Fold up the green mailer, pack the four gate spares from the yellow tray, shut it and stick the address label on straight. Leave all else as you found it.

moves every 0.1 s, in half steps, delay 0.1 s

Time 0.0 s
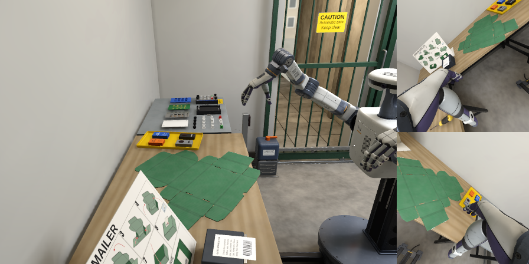C524 R564600550500600500400500504096t515488623i521606624m504606625r487607622l472604602e639597597 L634608424500600500600500496096t515512623i521394624m504394625r487393622l472396602e716615406

hold
B503500501
B512500502
B524500504
B535501506
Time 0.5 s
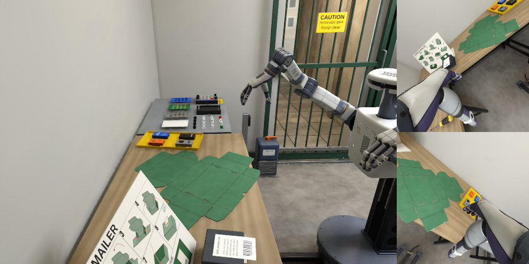C524 R560599549500600500400500503096t515488623i521606624m504606625r487607622l472604602e634597596 L631607424499600500600501497096t515512623i521394624m504394625r487393622l472396602e712615406

B545501508
B554500510
B560500511
B564499512
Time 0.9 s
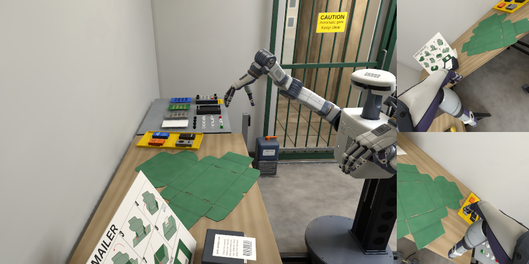C524 R537600545500600500400500500096t515488623i521606624m504606625r487607622l472604602e610597594 L612608422500600500600500500096t515512623i521394624m504394625r487393622l472396602e694615406

B566498513
B566498513
B563498511
B558498510
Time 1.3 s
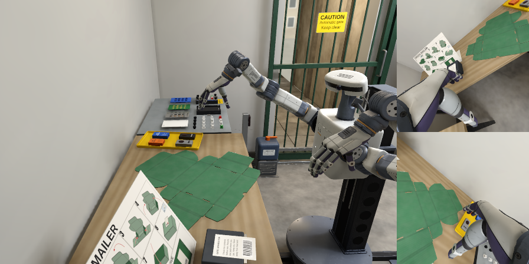C524 R508600539500600500400500497096t515488623i521606624m504606625r487607622l472604602e580597591 L587608419500600500600500503096t515512623i521394624m504394625r487393622l472396602e671615407

B552497510
B543497509
B532498506
B521498504
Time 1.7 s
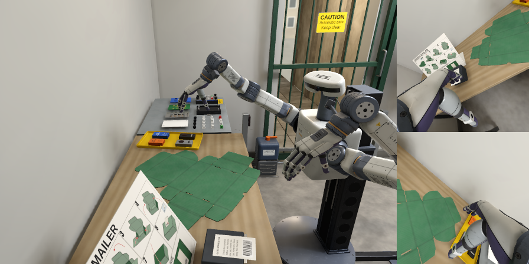C524 R489600535500600500400500494096t515488623i521606624m504606625r487607622l472604602e559597589 L571608417500600500600500506096t515512623i521394624m504394625r487393622l472396602e655615407

B510499502
hold
hold
hold
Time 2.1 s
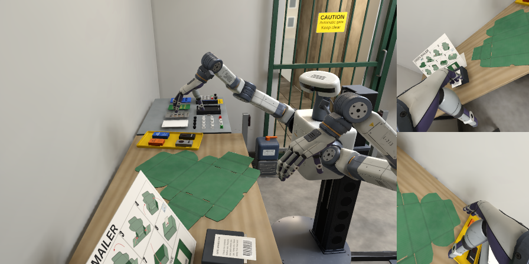C524 R488600535500600500400500494096t515488623i521606624m504606625r487607622l472604602e557597589 L570608417500600500600500506096t515512623i521394624m504394625r487393622l472396602e653615407

hold
hold
hold
hold
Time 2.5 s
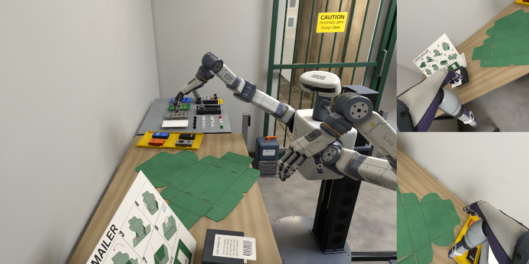C524 R487600535500600500400500494096t515488623i521606624m504606625r487607622l472604602e557597589 L570608417500600500600500506096t515512623i521394624m504394625r487393622l472396602e653615407

hold
R500496500 L500496500
R500490500e500490500 L500490500e500490500
R500480500e499480502 L500480500e500480500
R500472500e498470503 L500472500e498472499
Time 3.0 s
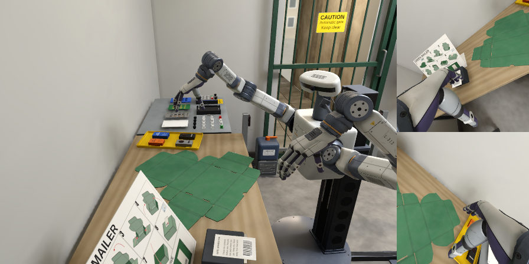C524 R487598535500600500400500494096t515488623i521606624m504606625r487607622l472604602e557595589 L570606417500600500600500506096t515512623i521394624m504394625r487393622l472396602e653613407

R500464500e499464502 L500464500e498464499
R500456500e501456498 L500456500e500456500
R500448500e505450494 L500448500e502448504
R500446500e505450491 L500446500e502444504
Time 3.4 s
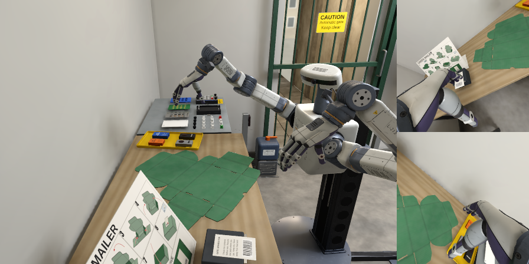C524 R487589535500600500400500494096t515488623i521606624m504606625r487607622l472604602e557587588 L570597417500600500600500506096t515512623i521394624m504394625r487393622l472396602e653604408

R500448500e502452494 L500448500e500448503
R500450500e501452498 L500452500e500452500
R500454500e500454500 L500454500e500454500
R500456500e500456500 L500454500e500456500
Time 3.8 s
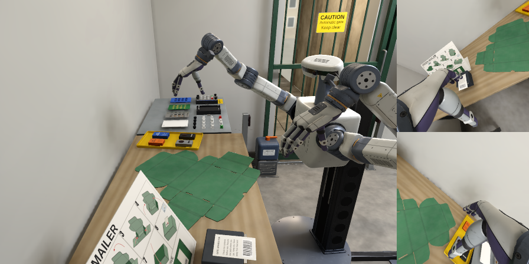C524 R487579535500600500400500494096t515488623i521606624m504606625r487607622l472604602e558577588 L570587417500600500600500506096t515512623i521394624m504394625r487393622l472396602e653594408

R500458500e499456502 L500456500e500456500
R500456500e500454500 L500456500e500456500
R500456500e500456500 L500458500e500458500
R500458500e500458500 L500458500e500458500
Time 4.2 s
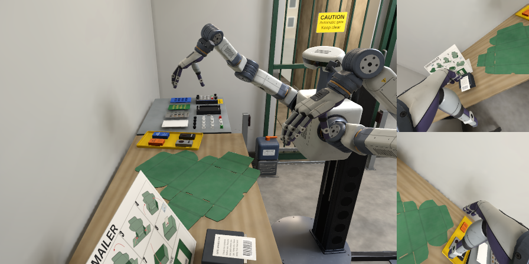C524 R487570535500600500400500494096t515488623i521606624m504606625r487607622l472604602e558568588 L570578417500600500600500506096t515512623i521394624m504394625r487393622l472396602e653585408

R500458500e499458502 L500460500e500460500
R500456500e500456500 L500456500e500456500
R500456500e500456500 L500456500e500456500
R500458500e499458502 L500456500e500456500
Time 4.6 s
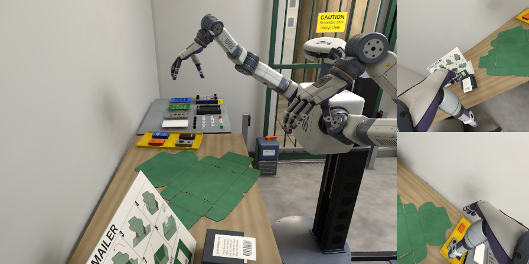C524 R487561535500600500400500494096t515488623i521606624m504606625r487607622l472604602e558559588 L570569417500600500600500506096t515512623i521394624m504394625r487393622l472396602e653576408

R500458500e498458503 L500460500e498460499
R500456500e499456502 L500456500e500456500
R500454500e501454498 L500454500e500454500
R500456500e500456500 L500456500e500456500
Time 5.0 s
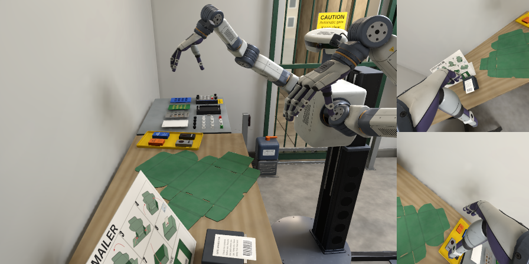C524 R487552535500600500400500494096t515488623i521606624m504606625r487607622l472604602e558551588 L570560417500600500600500506096t515512623i521394624m504394625r487393622l472396602e653567408

R500456500e499456502 L500456500e500458500
R500454500e500454500 L500454500e500454500
R500456500e500454500 L500456500e500456500
R500456500e500454500 L500456500e500456500
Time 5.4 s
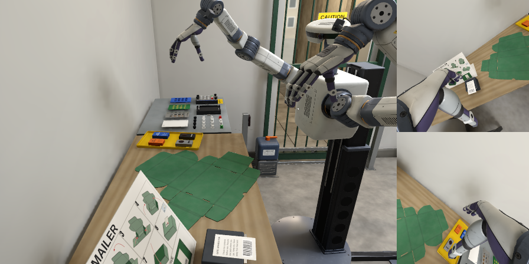C524 R487543535500600500400500494096t515488623i521606624m504606625r487607622l472604602e558541588 L570551417500600500600500506096t515512623i521394624m504394625r487393622l472396602e653558408

R500456500e499456502 L500458500e500458500
R499454502e499456502 L500456500e500456500
R500456500e499456502 L500456500e500456500
R500458500e499456502 L500456500e498456499
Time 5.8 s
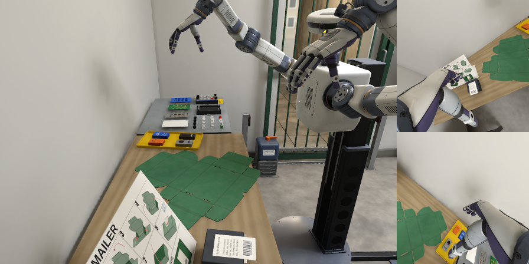C524 R487534535500600500400500494096t515488623i521606624m504606625r487607622l472604602e557533588 L570542417500600500600500506096t515512623i521394624m504394625r487393622l472396602e653550408

R500462500e496458505 L500460500e500462497
R500468500e494464511 L500468500e496470495
R500478500e495474506 L500478500e498478496
R498488499e499486502 L500488500
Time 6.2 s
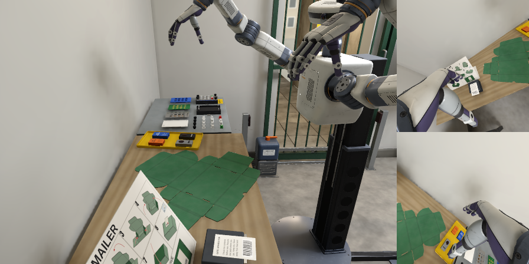C524 R487528535500600500400500494096t515488623i521606624m504606625r487607622l472604602e557525589 L570536417500600500600500506096t515512623i521394624m504394625r487393622l472396602e653543407

hold
hold
hold
L500498500
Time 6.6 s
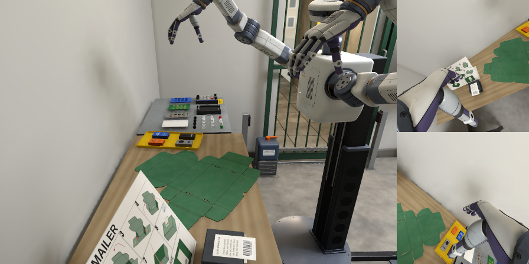C524 R487527535500600500400500494096t515488623i521606624m504606625r487607622l472604602e557525589 L570535417500600500600500506096t515512623i521394624m504394625r487393622l472396602e653543407

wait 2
L497502498
L495508491503498500500
L488518483507496501500
L479532471510492500500e490526490
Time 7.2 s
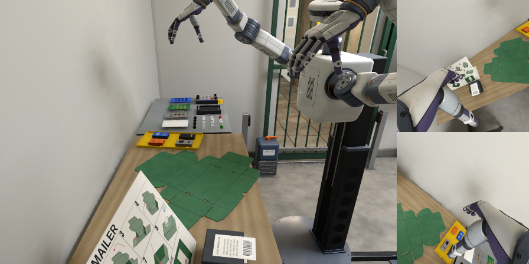C524 R487527535500600500400500494096t515488623i521606624m504606625r487607622l472604602e557525589 L569536416500600501600500507096t515512623i521394624m504394625r487393622l472396602e652544407

L470546464513490500500e487536487
R500500500 L462560458516490499500e481544485
L452572458518490499500
L442588457518488496500
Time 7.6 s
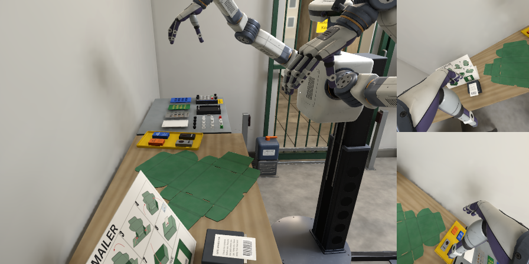C524 R487527535500600500400500494096t515488623i521606624m504606625r487607622l472604602e557525589 L563546409500599511599499513096t515512623i521394624m504394625r487393622l472396602e648553404

L430602463519488495500
L420614473518488494500e447564487
L411622487516490492500e435570492
Re500502500 L404630504513492490500e423570498
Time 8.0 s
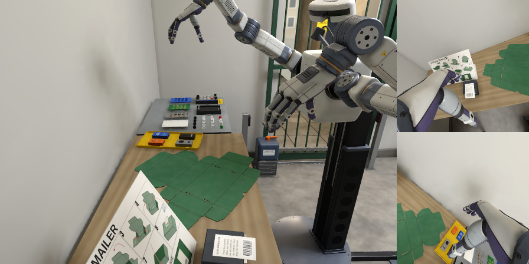C524 R487527535500600500400500494096t515488623i521606624m504606625r487607622l472604602e557525589 L548567403502597524598493521096t515512623i521394624m504394625r487393622l472396602e637566401

L396634523510496487500e416564503
L390632541504500488500e407556512
L388630560498502486500e404548519
L390622576493506487500e401540527
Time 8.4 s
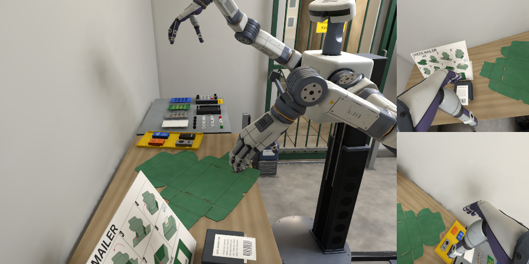C524 R487527535500600500400500494096t515488623i521606624m504606625r487607622l472604602e557525589 L528594409510595531596483522096t515512623i521394624m504394625r487393622l472396602e619578403

L392612591487508490500e397534534
L397598597483512492500e400524541
L403588602479514494500e398512547
L411572601475514496500e405502550
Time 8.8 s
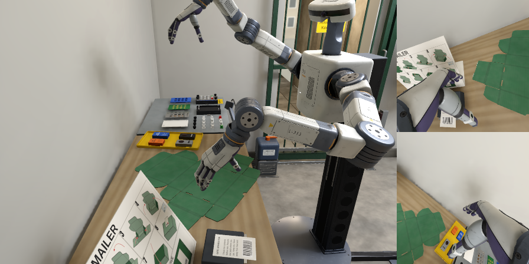C524 R487527535500600500400500494096t515488623i521606624m504606625r487607622l472604602e557525589 L506616426519596521596477517096t515512623i521394624m504394625r487393622l472396602e598583411

L418558599472516501500e411492552
L429544592469516504500e421488553
L437532585469518504500e427484555
L442522574471516505500e435480554
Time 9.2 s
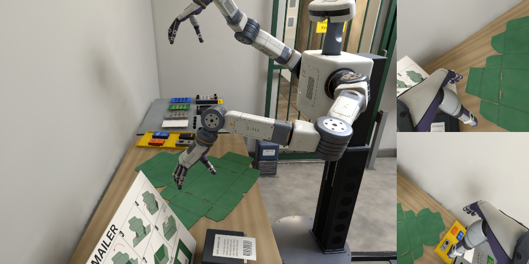C524 R487527535500600500400500494096t515488623i521606624m504606625r487607622l472604602e557525589 L491627445521598500597479511096t515512623i521394624m504394625r487393622l472396602e581581422

L448514564471516508500e444478550
L457508552473514509500e453478544
L464502543477512507500e462478539
L471498534481510505500e473482532
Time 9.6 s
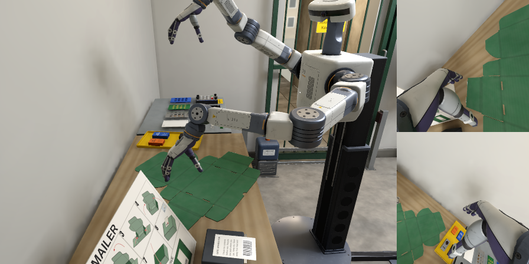C524 R487527535500600500400500494096t515488623i521606624m504606625r487607622l472604602e556525589 L480630456516596479599485504096t515512623i521394624m504394625r487393622l472396602e571577432

L480498525485508506500e479490524
L486498517491506505500e485492516
L493498509
hold
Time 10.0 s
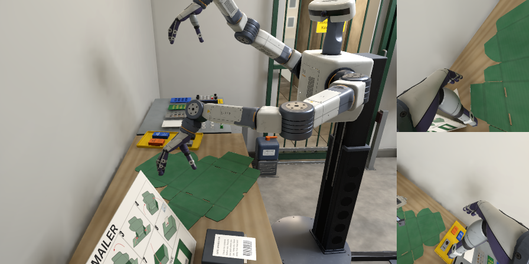C524 R487527535500600500400500494096t515488623i521606624m504606625r487607622l472604602e556525589 L476629461511594469599488500096t515512623i521394624m504394625r487393622l472396602e568575435

L500500500500500500500
hold
hold
R516542505501502496500 L500510500
R532586507503502492500 L501518498
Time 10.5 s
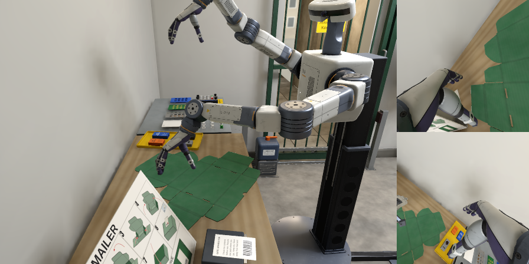C524 R489529535501600500400501494096t515488623i521606624m504606625r487607622l472604602e555526591 L476630461511594469599489500096t515512623i521394624m504394625r487393622l472396602e568575436

R540612514503502490500 L500524500
R540612514503504490500e479548570 L499524502
R543610513503504490500e490536565 L499524502
R545610510503504490500e491538557 L501522498
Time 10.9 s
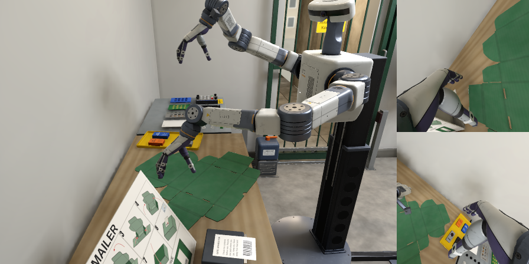C524 R497552538507600502400507497096t515488623i521606624m504606625r487607622l472604602e550537606 L476635461511594469599488500096t515512623i521394624m504394625r487393622l472396602e568577436

R545610510503502490500e487550546 L501522498
R541610509503502490500e488554539 L500524500
R540612511503504490500e490552533 L499524502
R540610511503504490500 L500524500
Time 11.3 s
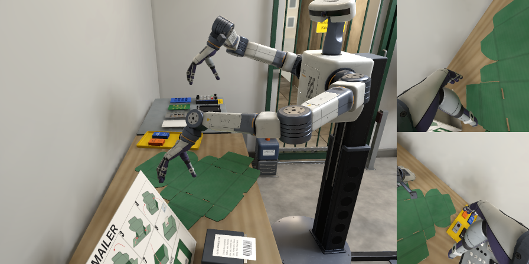C524 R506574540513599504401514499096t515488623i521606624m504606625r487607622l472604602e548547614 L476639461511594469599488500096t515512623i521394624m504394625r487393622l472396602e568580436

R541608512503504490500 L501522498
R543608510503502490500 L501524498
R543608510503502490500 L500522500498500499500
R543610510503502490500 L500524500
